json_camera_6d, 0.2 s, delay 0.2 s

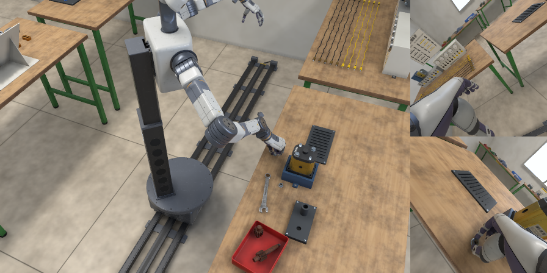R 344 79 1776, 3 68 73, 99 6 -9, 4, tips 15 33 124, 17 60 126, 6 44 69, -10 40 61, -21 39 56. L 290 -708 2243, 3 68 73, -92 -27 29, 96, tips 15 10 123, 21 -103 125, 4 -104 126, -13 -104 122, -29 -103 103. Base. Camera 1372, -3 -69 -73
{"right": {"position": [0.344, 0.079, 1.776], "rotation": [0.105, -0.728, 0.678, 0.994, 0.056, -0.094], "gripper": 0.004, "thumb": [0.015, 0.033, 0.124], "index": [0.017, 0.060, 0.126], "middle": [0.006, 0.044, 0.069], "ring": [-0.010, 0.040, 0.061], "little": [-0.021, 0.039, 0.056]}, "left": {"position": [0.290, -0.708, 2.243], "rotation": [-0.393, 0.679, -0.619, -0.919, -0.265, 0.292], "gripper": 0.096, "thumb": [0.015, 0.010, 0.123], "index": [0.021, -0.103, 0.125], "middle": [0.004, -0.104, 0.126], "ring": [-0.013, -0.104, 0.122], "little": [-0.029, -0.103, 0.103]}, "base": [0.000, 0.000, 0.000]}

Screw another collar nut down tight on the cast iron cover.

{"right": {"position": [0.344, 0.068, 1.765], "rotation": [0.105, -0.728, 0.678, 0.994, 0.056, -0.094], "gripper": 0.000, "thumb": [0.017, 0.048, 0.119], "index": [0.018, 0.046, 0.121], "middle": [0.006, 0.044, 0.065], "ring": [-0.010, 0.041, 0.057], "little": [-0.021, 0.040, 0.053]}, "left": {"position": [0.290, -0.708, 2.243], "rotation": [-0.393, 0.679, -0.619, -0.919, -0.265, 0.292], "gripper": 0.096, "thumb": [0.015, 0.010, 0.123], "index": [0.021, -0.103, 0.125], "middle": [0.004, -0.105, 0.126], "ring": [-0.013, -0.104, 0.122], "little": [-0.028, -0.103, 0.103]}, "base": [0.000, 0.000, 0.000]}
